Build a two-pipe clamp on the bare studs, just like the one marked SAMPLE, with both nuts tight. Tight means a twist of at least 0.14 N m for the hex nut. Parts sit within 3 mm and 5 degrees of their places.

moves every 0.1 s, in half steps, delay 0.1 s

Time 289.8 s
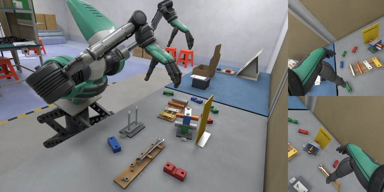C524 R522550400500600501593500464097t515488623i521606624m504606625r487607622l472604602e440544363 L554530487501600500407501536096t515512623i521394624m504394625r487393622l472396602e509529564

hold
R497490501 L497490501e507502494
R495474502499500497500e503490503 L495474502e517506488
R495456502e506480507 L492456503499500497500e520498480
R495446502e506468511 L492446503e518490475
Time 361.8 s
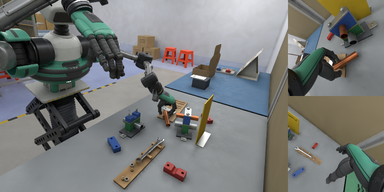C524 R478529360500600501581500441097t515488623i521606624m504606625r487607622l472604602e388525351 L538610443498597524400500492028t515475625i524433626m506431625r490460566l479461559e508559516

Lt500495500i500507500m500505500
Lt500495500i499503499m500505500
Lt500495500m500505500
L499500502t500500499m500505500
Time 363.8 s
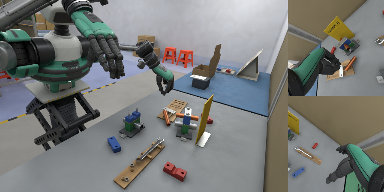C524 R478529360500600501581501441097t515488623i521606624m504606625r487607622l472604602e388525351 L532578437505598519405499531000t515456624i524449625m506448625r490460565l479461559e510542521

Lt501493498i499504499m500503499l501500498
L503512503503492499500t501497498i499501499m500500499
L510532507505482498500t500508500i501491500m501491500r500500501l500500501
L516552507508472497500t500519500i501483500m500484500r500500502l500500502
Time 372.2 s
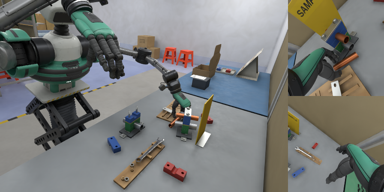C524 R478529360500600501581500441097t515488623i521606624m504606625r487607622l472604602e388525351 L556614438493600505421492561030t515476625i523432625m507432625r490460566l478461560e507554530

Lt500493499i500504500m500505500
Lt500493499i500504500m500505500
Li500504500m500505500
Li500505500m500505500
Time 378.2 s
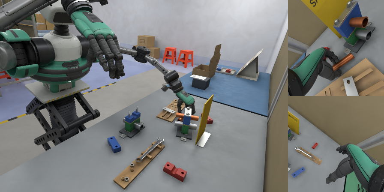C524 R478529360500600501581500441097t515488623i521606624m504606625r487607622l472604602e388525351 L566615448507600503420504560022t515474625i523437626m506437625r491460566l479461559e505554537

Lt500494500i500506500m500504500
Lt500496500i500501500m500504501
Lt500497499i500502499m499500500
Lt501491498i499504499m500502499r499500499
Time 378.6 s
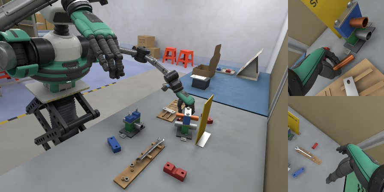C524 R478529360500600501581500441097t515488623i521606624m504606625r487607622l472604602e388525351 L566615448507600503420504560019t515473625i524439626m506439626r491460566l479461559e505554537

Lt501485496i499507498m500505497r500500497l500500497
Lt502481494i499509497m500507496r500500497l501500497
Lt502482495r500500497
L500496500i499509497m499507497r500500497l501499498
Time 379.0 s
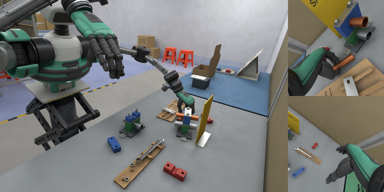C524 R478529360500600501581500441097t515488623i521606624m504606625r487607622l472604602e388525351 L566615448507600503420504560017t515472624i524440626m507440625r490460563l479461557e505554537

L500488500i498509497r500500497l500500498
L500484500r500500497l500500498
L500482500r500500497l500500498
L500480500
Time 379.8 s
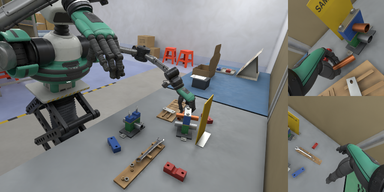C524 R478529360500600501581500441097t515488623i521606624m504606625r487607622l472604602e388525351 L566610448507600503420504560017t515472624i524440626m506440625r490459557l478459552e505552537

hold
L500494500
L500466500r500499499
L498432499
L491412496
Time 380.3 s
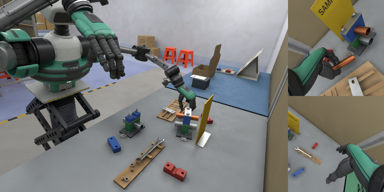C524 R478529360500600501581501441097t515488623i521606624m504606625r487607622l472604602e388525351 L566603448507600503420504560017t515472624i524440626m506440625r490458556l478458551e505550538

L483406490500504500500
L463418479499524502500e503472503
L443436466500546504500
L428458456499558506500
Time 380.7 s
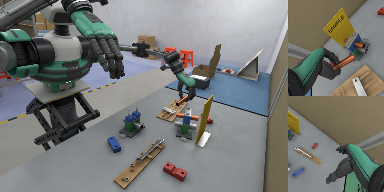C524 R478529360500600501581501441097t515488623i521606624m504606625r487607622l472604602e388526351 L559586444507600502432503573017t515472624i524440626m506440625r490458556l478458551e505545539

L418476452499560508500
L415486451499562506500
L414488448498562505500
L414490448499560508500
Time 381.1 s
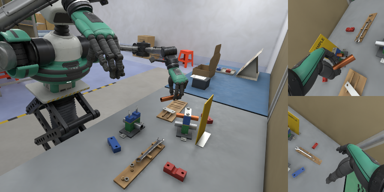C524 R478529360500600501581500441097t515488623i521606624m504606625r487607622l472604602e388525351 L540582433503600499471502596017t515472624i524440626m506440625r490458556l478458551e506546536

L413490450499560508500
L413488450499560506500e512504453
L416488449499560506500e512502444
L416488449499562506500e512506435
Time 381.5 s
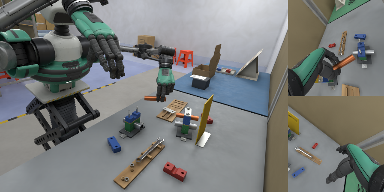C524 R478529360500600501581500441097t515488623i521606624m504606625r487607622l472604602e388525351 L522579422498600499516502599017t515472624i524440626m506440625r490458556l478458551e509547526

L415494451499560508500e510510430
L424512455499556506500
L437530460498550504500
L459548475498530504500
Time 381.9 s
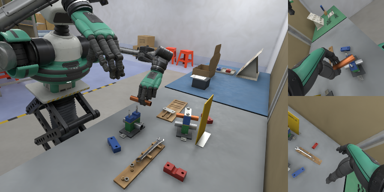C524 R478529359500600501581500441097t515488623i521606624m504606625r487607622l472604602e388525351 L505582412494600500556503583017t515472624i524440626m506440625r490458556l478458551e510550511

L480552491
L494534499
L499512502
hold
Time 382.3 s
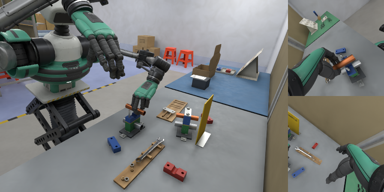C524 R478529360500600501581500441097t515488623i521606624m504606625r487607622l472604602e388525351 L502589410493600500559504581017t515472624i524440626m506440625r490458556l478458551e510554510

L500498500
hold
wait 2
L500496500
hold
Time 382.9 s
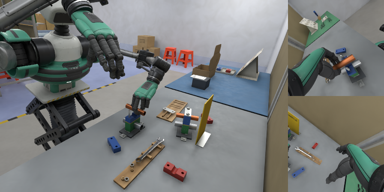C524 R478529360500600501581500441097t515488623i521606624m504606625r487607622l472604602e388525351 L503589410493600500559504581017t515472624i524440626m506440625r490458556l478458551e510554510

hold
hold
L498512499
L498526499499502497500
L498526499
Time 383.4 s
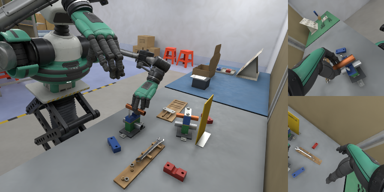C524 R478529360500600501581500441097t515488623i521606624m504606625r487607622l472604602e388525351 L502591410493600500559504581017t515472624i524440626m506440625r490458556l478458551e509555510

L497520501
L497516501
L500514500
L500508500
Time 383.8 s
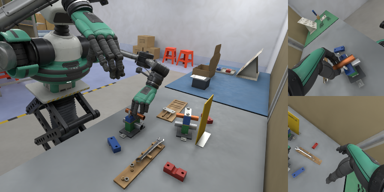C524 R478529360500600501581500441097t515488623i521606624m504606625r487607622l472604602e388525351 L502596410494600499560504580017t515472624i524440626m506440625r490458556l478458551e509557510

hold
hold
hold
Lt501491498i499505499m500504499
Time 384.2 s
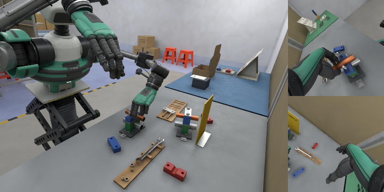C524 R478529360500600501581500441097t515488623i521606624m504606625r487607622l472604602e388525351 L502597410494600499560504580017t515472624i524440626m506440625r490458556l478458551e509557510

Lt500501500i500501500m500501500
Li500499500m500499500
Lt500501500i500499500m500498500
Lt500501500i500498500m500497500
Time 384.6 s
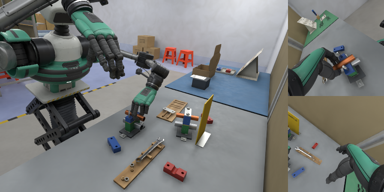C524 R478529360500600501581500441097t515488623i521606624m504606625r487607622l472604602e388525351 L502597410494600499560504580020t515474625i524439626m506439625r490458556l478458551e509557510

Lt500502500i500497500m500497500
Lt500504500i500493499m500495500r500500503l500501501
Lt500502500m500495500r500501504l501503503
Lt501500500r500503504l501502505
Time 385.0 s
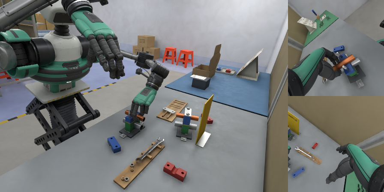C524 R478529360500600501581500441097t515488623i521606624m504606625r487607622l472604602e388525351 L502596410494600499560504580026t514476625i524435626m506435625r490458557l478459551e509557510

Li500499500r500501505l500501503
Lr500500504l500500502
Lr500499503l500500502
L503500499r500500502
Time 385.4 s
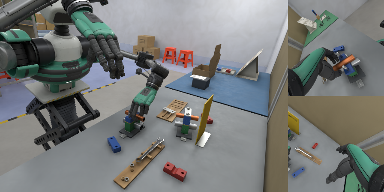C524 R478529360500600501581500441097t515488623i521606624m504606625r487607622l472604602e388525351 L502596410494600499560504580029t515476625i524431625m506431625r490459563l478461556e509557510

L506500496r500500502l501500502
L510498493
L510498492l500500502e500492491
L510498493
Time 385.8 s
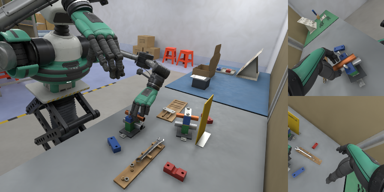C524 R478529360500600501581500441097t515488623i521606624m504606625r487607622l472604602e388525351 L504596409494600499560504580029t515476625i524431625m506431625r490459566l479461558e509557508

Ll500500501
hold
hold
L500500500
hold
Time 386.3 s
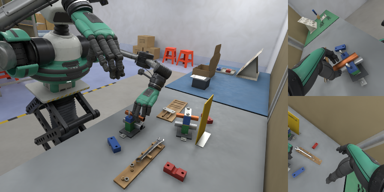C524 R478529360500600501581500441097t515488623i521606624m504606625r487607622l472604602e388525351 L505596408494600499560504580029t515476625i524431625m506431625r490459566l478461560e509556508

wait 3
L498500499t500494500i500505500m500505500
hold
Lt500494500i500505500m500505500
Lt500495500i500505500m500505500
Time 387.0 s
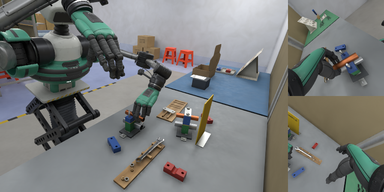C524 R478529360500600501581500441097t515488623i521606624m504606625r487607622l472604602e388525351 L505597408494600499560504580020t515471625i524436625m506436625r490459566l478461560e509556508

Lt500500499i500505500m501500500
Lt500496499i500501500m500501500
Lt500491498i499502499m500503499r500500499l500500499
Lt501486497i499504498m499505498r500500497l501500497
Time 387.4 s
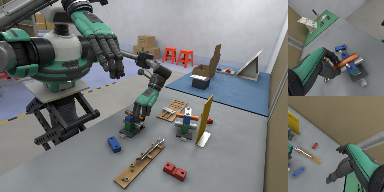C524 R478529360500600501581500441097t515488623i521606624m504606625r487607622l472604602e388525351 L505597408494600499560504580019t515470625i524437626m506437626r490459566l478461559e509556508

L498500504t501487496i499505498m500506497
L493500506i499506498r500500497l501499497
L490500507r500500497l501499497
L490500508
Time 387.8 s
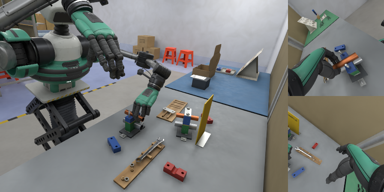C524 R478529360500600501581500441097t515488623i521606624m504606625r487607622l472604602e388525351 L504597409494600499560504580017t515469624i523437625m507437625r490459562l479460555e509556509

L492500507t501488497r500500497l500500498
hold
Lr500499497l500500498
hold
hold
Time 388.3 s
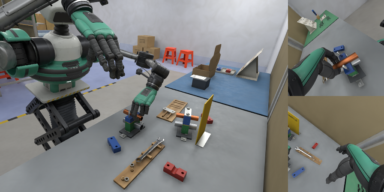C524 R478529360500600501581500441097t515488623i521606624m504606625r487607622l472604602e388525351 L503597410494600499560504580017t515469624i523437625m507437625r490459557l479460552e509556510

Lt501494498i500503499m500503499
Lt500500499i500501500m500501500r500501501l500500501
Lt500501500i500499500m500499500
Lt500501500i500498500m500498500r500500501
L500498500t500502500i500497500m500497500
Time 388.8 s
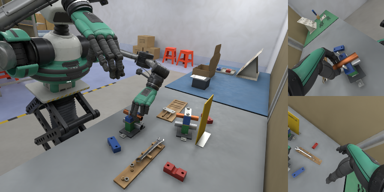C524 R478529360500600501581500441097t515488623i521606624m504606625r487607622l472604602e388525351 L503597410494600499560504580021t515471624i524436625m507436625r491459559l479460553e509556510

Lt500502500i500497500m500497500
Lt500508500i500492500m500492500r500500502l500500502
Lt500511500i500489500m500489500r500501504l500501504
Lr500501504
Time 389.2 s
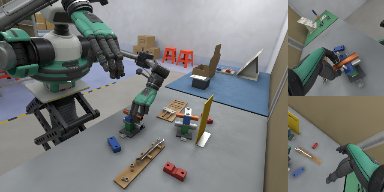C524 R478529360500600501581500441097t515488623i521606624m504606625r487607622l472604602e388525351 L503597410494600499560504580036t515479624i524427625m507427625r491459561l478461555e509556510

Lr500500504l500500504
Lr500500502l500500502
Lr499500502l501500502
Lr499500502
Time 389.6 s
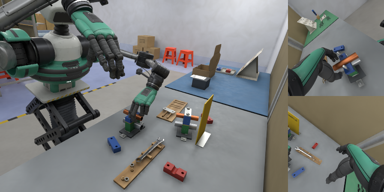C524 R478529360500600501581500441097t515488623i521606624m504606625r487607622l472604602e388525351 L503597410494600499560504580045t515483624i524423625m507423625r491460564l478461559e509556510

hold
L498482499r500500501
L495452496
L483446475499508497500
L458470442500524496500
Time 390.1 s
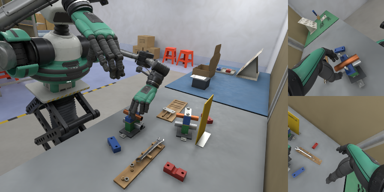C524 R478529360500600501581500441097t515488623i521606624m504606625r487607622l472604602e388525351 L502590409495600499560504580046t515484624i524423625m507423625r490460566l479461560e509554507

L440500418500534496500e487494398
L436522409500536496500e475498390
L437534410498536495500e464504391
L439540417498534495500e453506395
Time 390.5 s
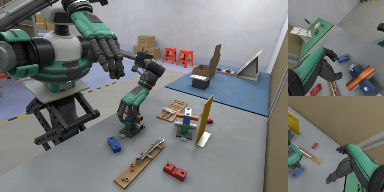C524 R478529359500600501581501441097t515488623i521606624m504606625r487607622l472604602e388525351 L490592391498600500578501562046t515484624i524423625m507423625r490460566l479461560e504554483

L453546439497526497500
L475550467
L494544489498502499500
L500520500
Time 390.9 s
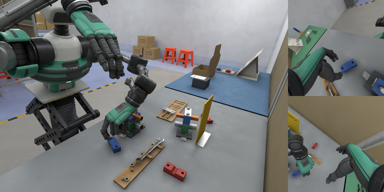C524 R478529359500600501581500441097t515488623i521606624m504606625r487607622l472604602e388525351 L482602380500600500587500550046t515484624i524423625m507423625r490460566l479461560e497557472

hold
hold
L500500500
L500512500
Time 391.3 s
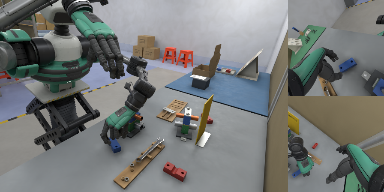C524 R478529360500600501581500441097t515488623i521606624m504606625r487607622l472604602e388525351 L482603380500600499587500550046t515484624i524423625m507423625r490460566l479461560e497557472

L501532498
L501544498
L500542500
L499530502
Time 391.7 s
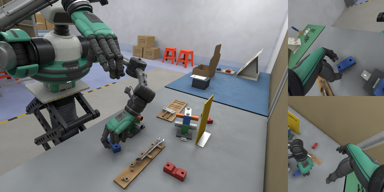C524 R478529360500600501581500441097t515488623i521606624m504606625r487607622l472604602e388525351 L482609379500600499587500550046t515484624i524423625m507423625r490460566l479461560e496560472

L500512500
hold
hold
Lt500497500i500503500m499503500
Lt500495500i500505500m499505500
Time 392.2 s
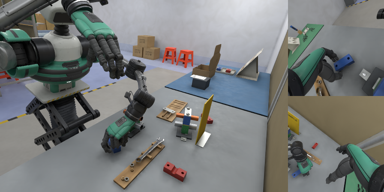C524 R478529360500600501581500441097t515488623i521606624m504606625r487607622l472604602e388525351 L482613380500600499587500550046t515484624i524423625m507423625r490460566l479461560e496562472

Lt500495500i500505500m500505500
Lt500496500i500505500m500505500
Lt500496500i500505500m500505500
Lt500496500i500505500m500505500
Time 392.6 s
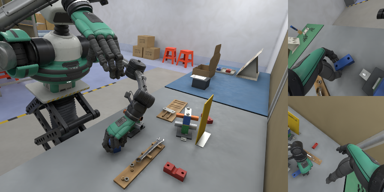C524 R478529360500600501581500441097t515488623i521606624m504606625r487607622l472604602e388525351 L482613380500600499587500550034t515478624i524430625m506429625r490460566l479461560e496562472

Lt500496500i500505500m500505500
Lt500496500i500505500m500505500
Li500502499m500502499
Lt501487497i499505498m500505498r500500498l500500498
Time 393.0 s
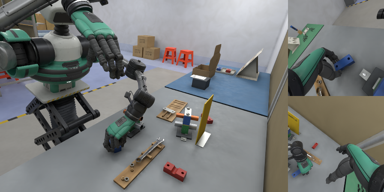C524 R478529360500600501581500441097t515488623i521606624m504606625r487607622l472604602e388525351 L482613380500600499587500550027t515476625i524434626m506434626r490460566l479461560e496562472

Lt502478493i499509497m500508496r500500497l500500497
Lt502475492i498511497m499510496r500500497
L497494501i498513496m499512495r500500497l501499497
L497468501r500500497
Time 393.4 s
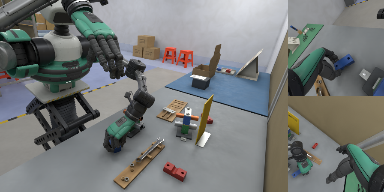C524 R478529360500600501581501441097t515488623i521606624m504606625r487607622l472604602e388525351 L482613380500600499587500550025t515473624i523434625m506434625r490460562l479461556e496562472

L502436501r500500497l501499498e514468504
L505408509m500512496r500500497l500500498e520454509
L509396519500494500500
L513410530500468500500r500499497l500500498
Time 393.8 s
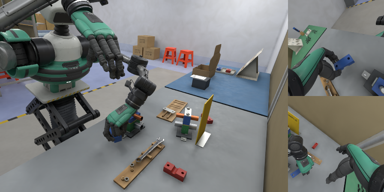C524 R478529359500600501581500441097t515488623i521606624m504606625r487607622l472604602e388525351 L482598381500600499586500550024t515474624i523434625m506434625r490460559l479460554e498556473

L517438541502438501500
L521456547502420501500
L524466553500414500500r500499499l500499499e537472602
L525472557499410502500e527466600
